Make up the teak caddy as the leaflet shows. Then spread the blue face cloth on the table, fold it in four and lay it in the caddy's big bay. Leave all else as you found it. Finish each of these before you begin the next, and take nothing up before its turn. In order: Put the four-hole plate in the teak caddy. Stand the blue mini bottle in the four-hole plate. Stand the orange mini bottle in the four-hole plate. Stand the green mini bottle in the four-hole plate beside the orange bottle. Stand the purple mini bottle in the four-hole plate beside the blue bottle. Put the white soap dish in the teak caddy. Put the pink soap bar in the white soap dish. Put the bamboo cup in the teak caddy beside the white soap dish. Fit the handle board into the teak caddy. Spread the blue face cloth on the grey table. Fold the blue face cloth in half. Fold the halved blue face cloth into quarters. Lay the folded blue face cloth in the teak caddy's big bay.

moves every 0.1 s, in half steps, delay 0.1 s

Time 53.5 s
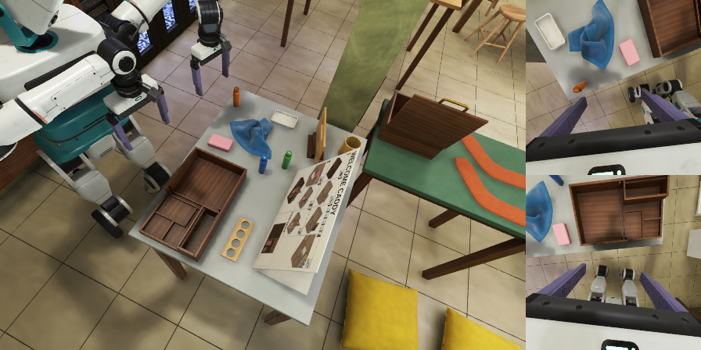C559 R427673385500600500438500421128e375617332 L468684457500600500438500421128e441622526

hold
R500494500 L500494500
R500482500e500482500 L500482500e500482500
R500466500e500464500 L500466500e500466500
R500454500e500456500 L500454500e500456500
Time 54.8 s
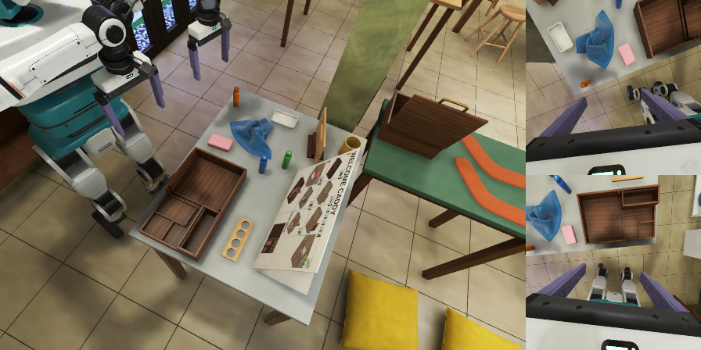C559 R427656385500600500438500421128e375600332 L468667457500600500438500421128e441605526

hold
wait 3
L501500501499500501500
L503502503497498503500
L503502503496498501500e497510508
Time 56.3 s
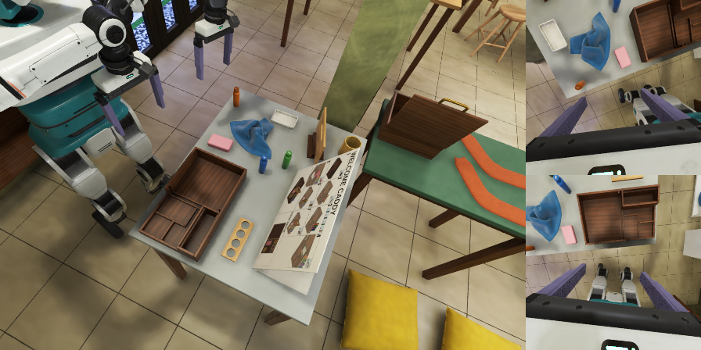C559 R427656385500600500438500421128e375600332 L470669457492599487442485420128e439616531

L502510487487502507500e506538503
L502510482488504508500e511536498
L501512477488506508500e514536495
L500510473487508507500e516534493
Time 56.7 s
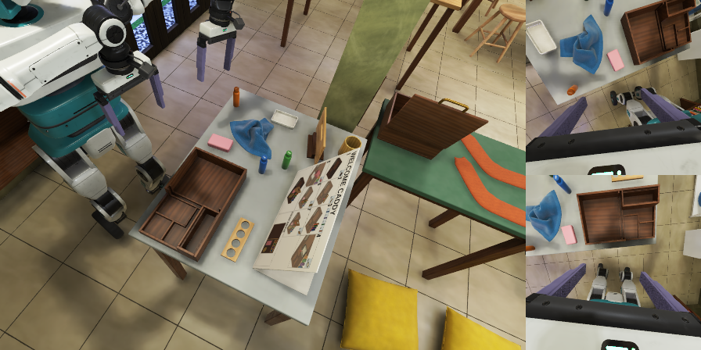C559 R427656385500600500438500421128e375600332 L470672454486596477441474423128e441624531

L500508470487510507500e520532489
L500508465490512507500e523534481
L499506460490514507500e528530480
Re500496500 L499504460490516504500e526520475
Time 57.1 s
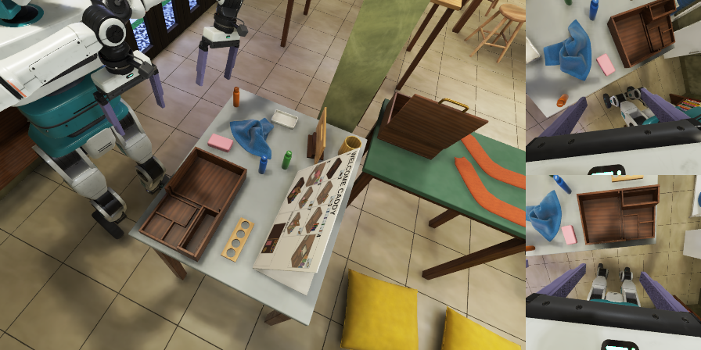C559 R427656385500600500438500421128e375599332 L470674446479593470437464432128e446631527

Re499498501 L497500459493516501500e526512473
L499496458494516500500e531508469
Re499498501 L500496459497518500500e531500466
Re500504500 L501494460499518499500e530492464
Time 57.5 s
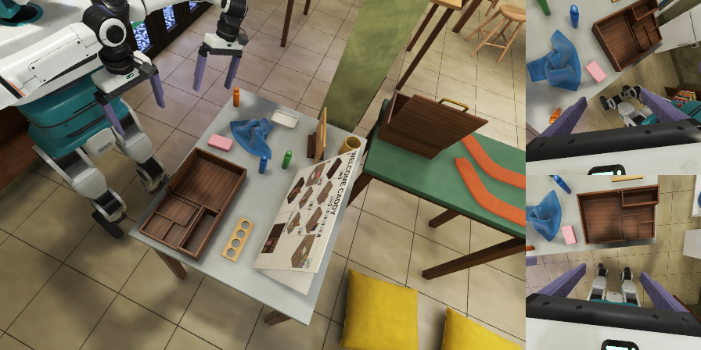C559 R427656385500600500438500421128e375599332 L470673438474591468430459441128e451633522

L501488463499518496500e530486464
Re500498500 L501488466500518494500e527480464
L505488470504518493500e521474464
L508484473506516492500e520468465
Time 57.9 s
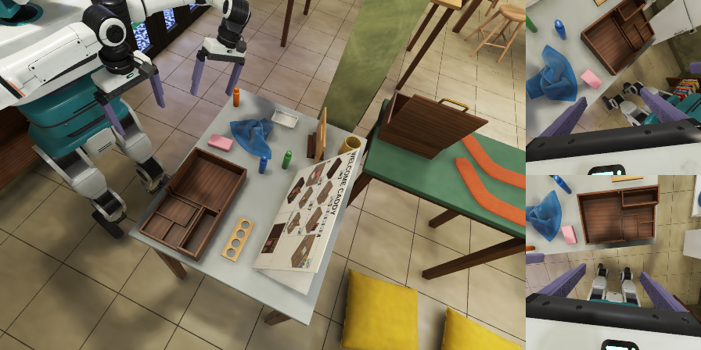C559 R427656385500600500438500421128e375599332 L470671429472592473421462453128e459629512

L511482479507514490500e515460469
L513482485506514489500e511462473
L515480489508512488500e508458473
L517478495510510488500e504454477
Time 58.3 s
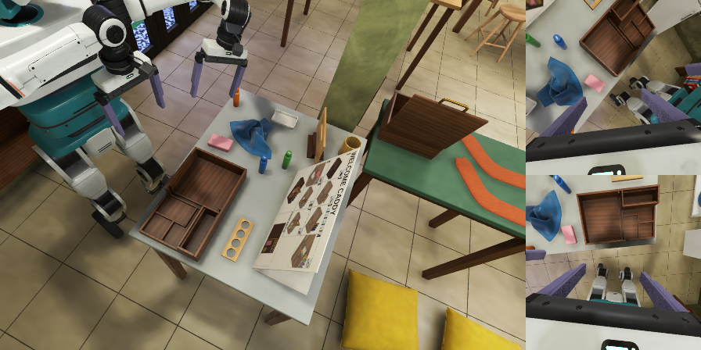C559 R427656385500600500438500421128e375599332 L473667425476595481413470460128e462620505

L520476498510506488500e501454480
L520476501509504486500e498456483
L521476505509504486500e495458486
L521474508508504488500e492458488
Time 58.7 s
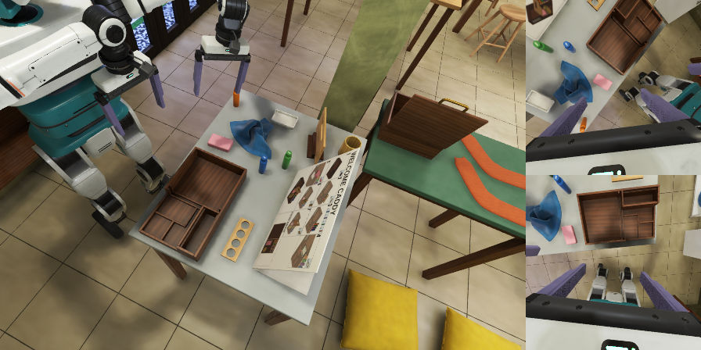C559 R427656385500600500438500421128e375599332 L477662425485598489409482463128e462610501

L522474509509502489500e490460490
L521476511509500489500e490464490
L518478511507500490500e489468494
L515480510506500492500e489472497
